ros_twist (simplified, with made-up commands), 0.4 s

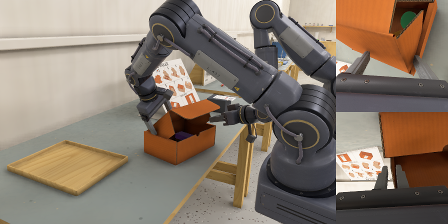R 463 -109 115, 94 -4 -34, 5 100 3, 17. L 570 77 124, 0 -51 -86, 0 86 -51, 94. Base. Camera -93 817 462, 62 -73 -29, -75 -66 2

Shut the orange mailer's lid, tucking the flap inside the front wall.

right_twist: {linear: {x: -0.101, y: -0.051, z: 0.133}, angular: {x: -0.04, y: 0.48, z: 0.09}}
right_gripper: {position: 0.000}
left_twist: {linear: {x: 0.000, y: -0.001, z: 0.000}, angular: {x: 0.00, y: 0.00, z: 0.00}}
left_gripper: {position: 0.096}
cmd_vel: {linear: {x: 0.000, y: 0.000}, angular: {z: 0.000}}
